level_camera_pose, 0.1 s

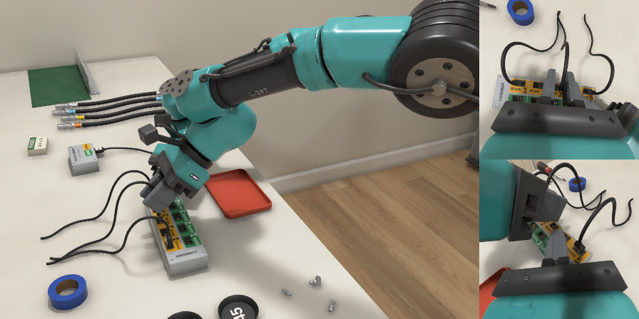R -136 499 732, -23 31 -92, -97 0 24, 0. L -145 472 675, -67 70 -26, -36 0 93, 16. Camera 551, 1 50 87, 100 -1 0
R466625433477531408403500524000 L464618419433570474464500593016

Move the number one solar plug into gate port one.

R467630432477534409403500524000 L464617419433570474464500593000
